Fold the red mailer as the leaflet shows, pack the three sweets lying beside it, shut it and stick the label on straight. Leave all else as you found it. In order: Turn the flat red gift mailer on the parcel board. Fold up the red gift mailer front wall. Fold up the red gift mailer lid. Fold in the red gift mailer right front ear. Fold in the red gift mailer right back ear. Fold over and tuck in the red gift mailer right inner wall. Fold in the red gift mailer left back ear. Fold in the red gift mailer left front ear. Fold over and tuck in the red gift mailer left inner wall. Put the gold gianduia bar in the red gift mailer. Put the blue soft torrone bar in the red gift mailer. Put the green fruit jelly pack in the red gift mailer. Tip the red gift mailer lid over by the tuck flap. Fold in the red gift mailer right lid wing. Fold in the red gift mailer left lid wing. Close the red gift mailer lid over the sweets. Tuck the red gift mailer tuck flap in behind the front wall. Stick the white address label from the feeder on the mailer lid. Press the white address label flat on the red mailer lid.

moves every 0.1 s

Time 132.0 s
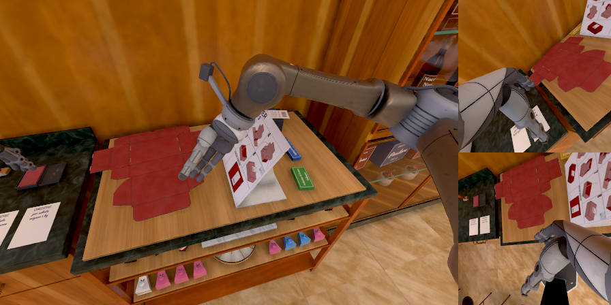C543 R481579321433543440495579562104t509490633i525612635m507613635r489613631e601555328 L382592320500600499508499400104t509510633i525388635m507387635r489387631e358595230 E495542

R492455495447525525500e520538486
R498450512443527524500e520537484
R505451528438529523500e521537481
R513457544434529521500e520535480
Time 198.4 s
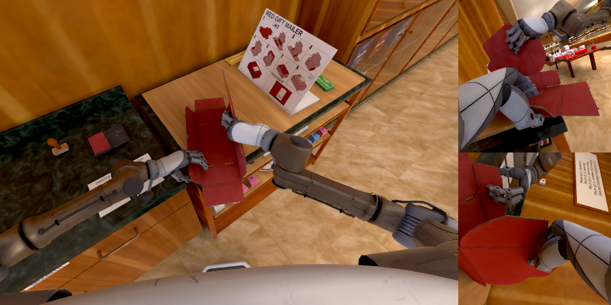C556 R508626364477533592404477484000t517541634i524552634m507559636r489567631e615621275 L476664336554584508434548442045t514480634i525419635m507419635r488418631e378613254 E494556

Rt508544475 L523491507490483500500
Rt508544475 L522489515490484500500
Rt508544475 L519489521492485499500
Rt508544475 L514490525494488498500t500498500
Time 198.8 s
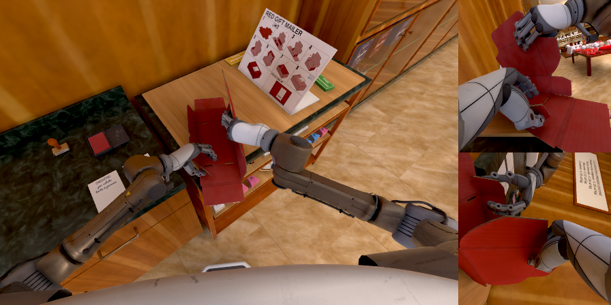C556 R508626364477533592404477484000t517541634i524552634m508559636r490568631e615622275 L485660341553584508451539422046t513482634i525419635m507419635r488418631e397631245 E494556

Rt508544475 L508492528496492497500
Rt508544475i497487493 L501494531497494496500t501497500
Rt508544475 L494497531498496496500
Rt508544475i496488494 L489500529499497497500t501497500
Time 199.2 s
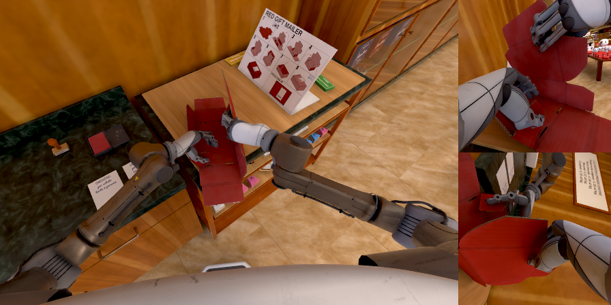C556 R508626364477533592404477484000t517541634i527550633m508560636r490568631e615622275 L486657355558581509461537416046t513481634i525419635m507419635r488418631e404632253 E494556

Rt508544475i494491495 L484504526498495497500t501497500
L482505520496493497500
Rt508544476i497488494 L482504513495493498500t500498500
Rt508543476i498486493r499484492 L489496503498497500500
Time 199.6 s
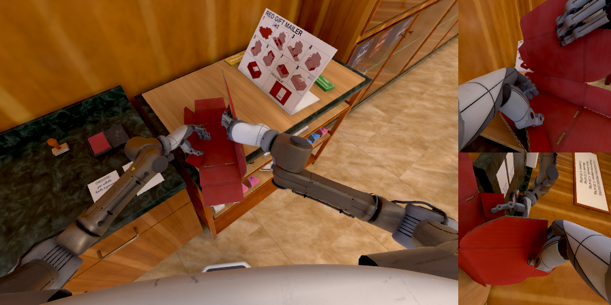C556 R508626364477533592404477484000t517541634i526551633m508560636r490568631e615622275 L479659363560580509470533411043t514478634i525419635m507419635r488418631e403631257 E494556

L501482491504505504500
Ri495490495 L512473482508512508500
L516476480508517511500t500501500
L518482482508519512500
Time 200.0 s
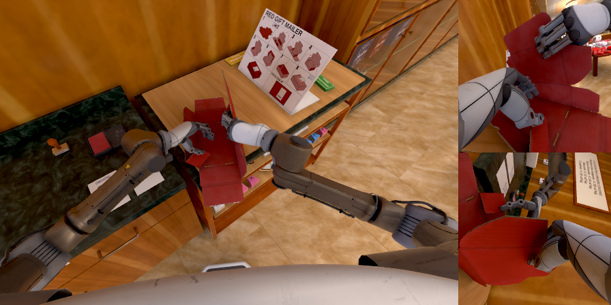C556 R508626364477533592404477484000t517541634i524552634m508560636r490568631e615622275 L484650356551586508450537422043t514478634i525419635m507419635r488418631e398627259 E494556

Rt509543476i497488494m498487494 L517487484508520513500t500502500e489483524
L517490482508520514500e493485523
L518493478508520512500e493485520
L518498470509520509500e491488512
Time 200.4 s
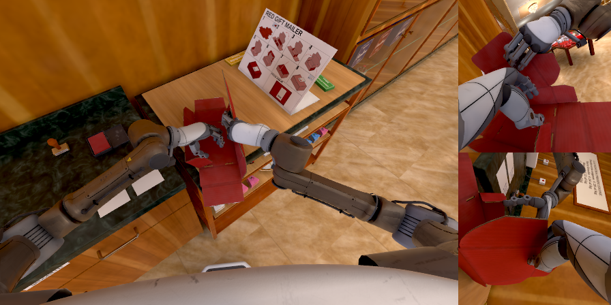C556 R508626364477533592404477484000t517541634i526551634m507560636r490568631e615622275 L491647348536593507424534445045t514480634i525419635m507419635r488418631e394621268 E494556

L519505459509521504500e491494500
L521511452509520501500e493500491
L522515451509518500500
L524521456506514500500
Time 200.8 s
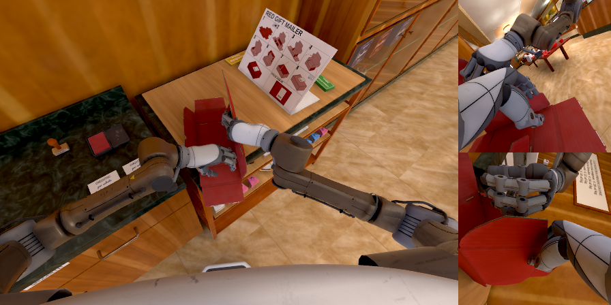C556 R508626364477533592404477484000t517541634i526551634m507560636r490568631e615621275 L500652328535593510411537473045t514480634i525419635m507419635r488418631e392621265 E494556

L528529466503508499500
L532531478501503499500
L535526489
L532518501
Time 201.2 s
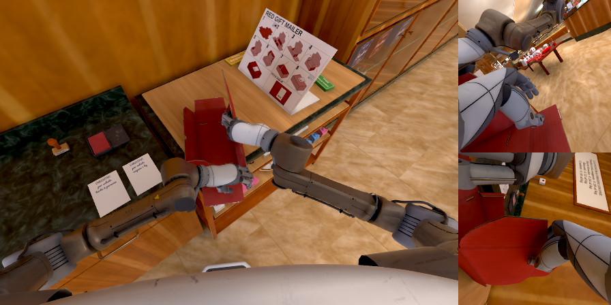C556 R508626364477533592404477484000t517541634i526551634m507560636r490568631e615621275 L514664321537593509410538477045t514480634i525419635m507419635r488418631e401629260 E494556

L522511513
L509506520
L496502524
R498504499499500503500 L485498521
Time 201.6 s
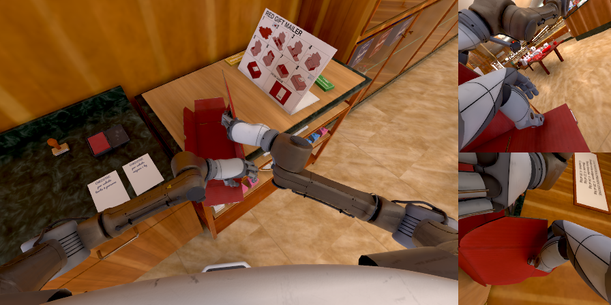C556 R508626364477533592404477484000t517541634i526551634m507560636r490568631e614621275 L516666330537593510410538477045t514480634i525419635m507419635r488418631e407629267 E494556

L476495512
Rt511543476i495490495m499487493 L471494506
Rt511543476 L470494506e477486502
Rt511543475i497489494 L472494512r500501501e480484506
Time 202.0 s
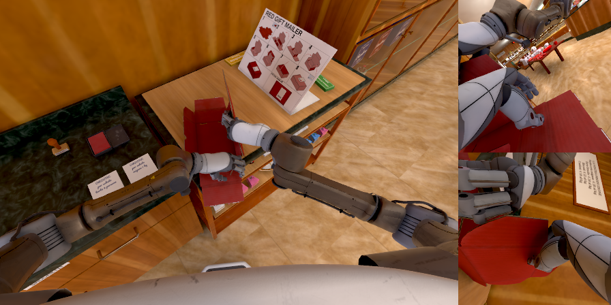C556 R508626364477533592404477484000t517541634i522553634m506560636r490568631e615621275 L505664333537593510410538478045t514480634i525419635m507419635r489417631e398623269 E494556

Rt511543476i499487494r499485493 L476494519e485483513
Rt511543476 L482496525500501500500e490481520
Rt511543476 L489499528500503498500r500502500e496480527
L495502530500506497500e503481531
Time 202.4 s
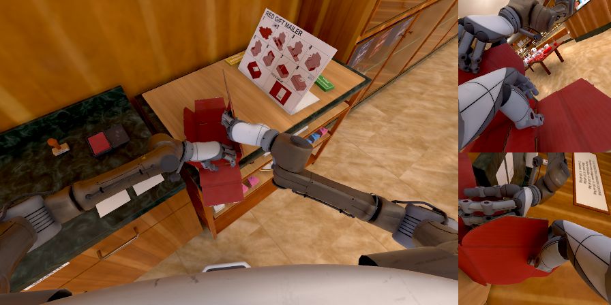C556 R508626364477533592404477484000t517541634i520554634m506560636r489568631e615621275 L499663344539592509410539481045t514480634i525419635m507419635r489418632e393615277 E494556

L502504530501509496500e514486532
L508505529501510495500r499501499
L511505527500509496500r499500499
L508503526500507498500
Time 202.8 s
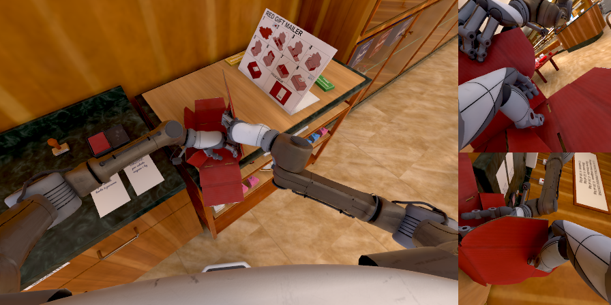C556 R508626364477533592404477484000t517541634i520553634m506560636r489568631e615622275 L502665356545589504411545493044t514480634i525419635m507419635r488420631e402611289 E494556

L499501526
L488500527500499502500r500499500
R497503499 L480498526499496505500m499498501
L478498523499496506500
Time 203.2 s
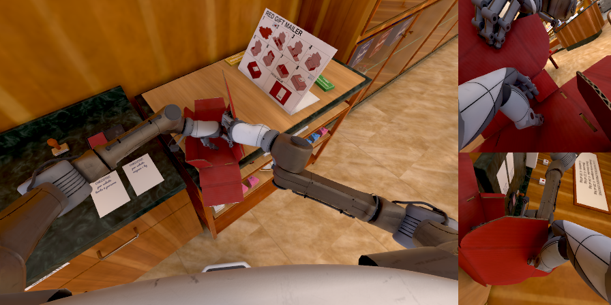C556 R508626363477533592404477484000t517541634i520553634m506560636r489568631e615621274 L497665367542591504410542492045t514480634i525419635m506419635r488419631e407609295 E494556

L479500518500496505500
L485504513500497504500
L492509506500498502500
L498510501e504500502
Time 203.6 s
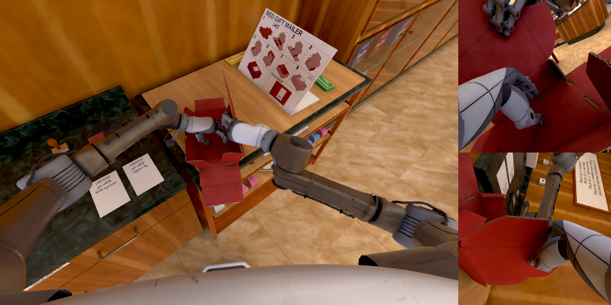C556 R508626363477533592404477484000t517541634i520553634m506560636r489568631e615622275 L491667373538593505408538488043t514478634i525419635m506418636r488418631e408606298 E494556

L500507498
hold
Lt499504501
hold
